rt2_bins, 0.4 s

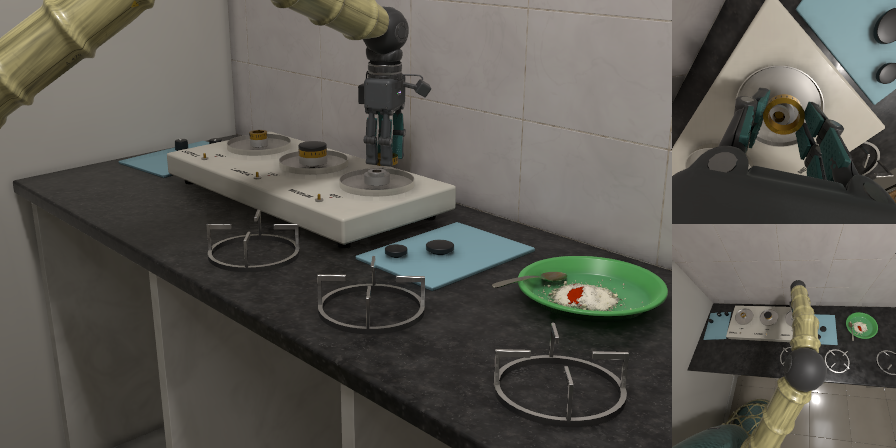R 864 -510 138, 0 0 -100, -96 -29 0, 47. Base. Camera -443 -1576 597, 69 64 -34, 67 -74 -2

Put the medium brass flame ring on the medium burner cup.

0 127 140 125 128 128 128 164 128 128 128
